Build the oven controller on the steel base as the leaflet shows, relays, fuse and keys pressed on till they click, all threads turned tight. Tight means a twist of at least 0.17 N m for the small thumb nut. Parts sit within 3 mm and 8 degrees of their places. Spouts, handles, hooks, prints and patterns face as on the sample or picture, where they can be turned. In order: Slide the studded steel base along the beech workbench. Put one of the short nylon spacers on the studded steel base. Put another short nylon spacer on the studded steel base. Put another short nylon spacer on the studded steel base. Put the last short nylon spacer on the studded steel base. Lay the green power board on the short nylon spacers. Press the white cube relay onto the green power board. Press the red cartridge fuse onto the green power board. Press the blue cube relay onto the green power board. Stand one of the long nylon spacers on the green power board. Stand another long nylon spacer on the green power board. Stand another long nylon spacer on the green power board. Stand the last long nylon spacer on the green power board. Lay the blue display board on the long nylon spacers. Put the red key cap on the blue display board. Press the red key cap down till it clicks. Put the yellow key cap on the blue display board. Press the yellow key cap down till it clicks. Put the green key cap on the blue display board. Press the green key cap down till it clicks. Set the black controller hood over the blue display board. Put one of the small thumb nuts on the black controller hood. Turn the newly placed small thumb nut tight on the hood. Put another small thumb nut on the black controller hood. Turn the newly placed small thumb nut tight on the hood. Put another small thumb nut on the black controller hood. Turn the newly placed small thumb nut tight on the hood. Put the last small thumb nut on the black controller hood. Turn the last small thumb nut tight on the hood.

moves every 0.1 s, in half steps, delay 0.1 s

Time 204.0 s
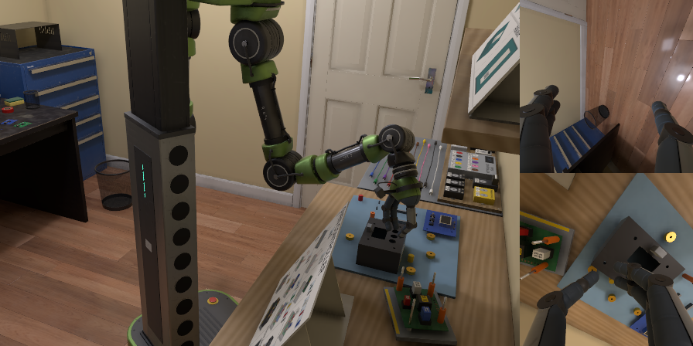C524 R596658528496600500462499593020t500481645i512518647m488518646e521641576 L394711778518574565475567430126t500575645i512426647m488426647e428643679

R502528636488490508500
R502528636488490508500
R503528633490490506500
R501528635490492506500
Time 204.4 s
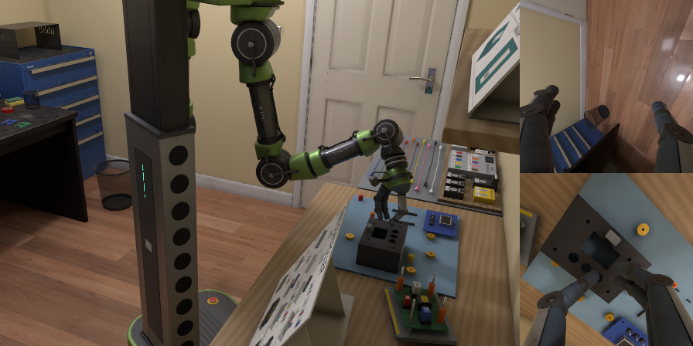C524 R596663552492599492457504590020t500481645i512518647m488518646e515642583 L394711778518574565475567430126t500575645i512426647m488426647e428643679

R503528633490492506500
R501528635488492508500
R502530626490490506500
R502530615490492506500
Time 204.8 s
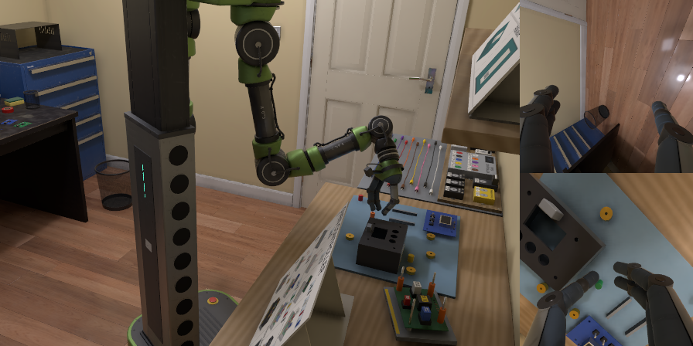C524 R597668575488598483452509587020t500481645i512518647m488518646e514642587 L394711778518574565475567430126t500575645i512426647m488426647e428643679

R501532579493494504500
R499532544
R498522515
hold
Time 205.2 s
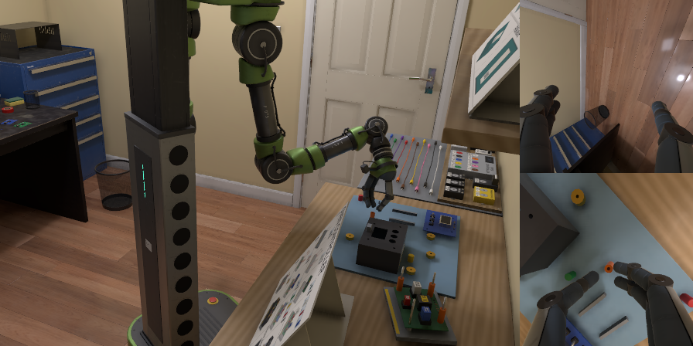C524 R597674586487597479449511585020t500481645i512518647m488518646e515642590 L394712778518574565475567430126t500575645i512426647m488426647e428643679

R499502498
hold
hold
hold
hold
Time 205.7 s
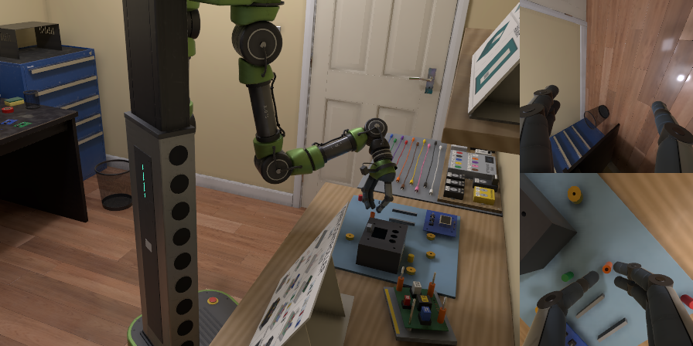C524 R597674586487597480449511585020t500481645i512518647m488518646e514642589 L394711778518574565475567430126t500575645i512426647m488426647e428643679

R500498497
hold
R500500497
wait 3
R497516497
R497532497
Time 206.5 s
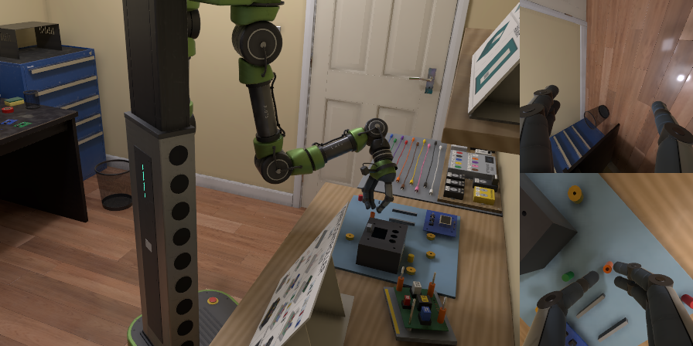C524 R597674586487597480449511586020t500481645i512518647m488518646e514642589 L394711778518574565475567430126t500575645i512426647m488426647e428643679

R497542497
R499536498
R499522498
R499510498
